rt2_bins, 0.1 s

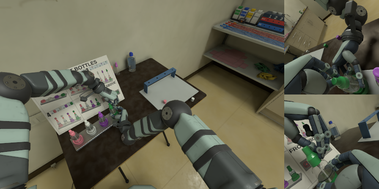R 547 166 53, 47 84 -25, 87 -48 1, 25, tips 13 17 105, 21 54 105, 6 56 105, -8 37 47. L 552 162 104, 0 0 -100, 10 100 0, 0, tips 9 -42 101, 20 -44 105, 2 -45 105, -8 -36 47. Base. Head 0 48. Camera 134 2 660, 67 0 -75, 0 -100 0

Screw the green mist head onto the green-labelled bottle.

0 128 128 128 128 128 128 223 128 128 128 128 128 128 128 128 128 128 128 128 128 128 128 128 128 128 254 128 128 128 128 128 128 128 128 128 128 128 128 128 128 128 128 128
